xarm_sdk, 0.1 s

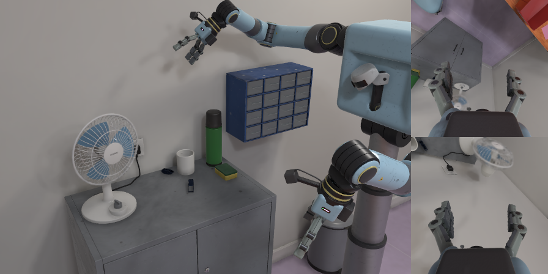R 500 -549 557, 70 -29 -65, 69 50 52, 104. L 610 251 303, 15 -32 -94, 84 54 -5, 104. Camera 1153 756 870, -46 -79 -41, -86 50 -1
right.set_servo_cartesian([500.0, -549.1, 556.9, 141.6, 33.6, 102.3])
right.set_gripper_position(850)
left.set_servo_cartesian([609.6, 251.4, 303.2, -177.2, 20.4, 123.4])
left.set_gripper_position(850)

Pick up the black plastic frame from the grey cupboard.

right.set_servo_cartesian([513.7, -543.6, 552.4, 137.5, 23.5, 97.9])
left.set_servo_cartesian([610.0, 251.6, 303.3, -177.2, 20.4, 123.4])
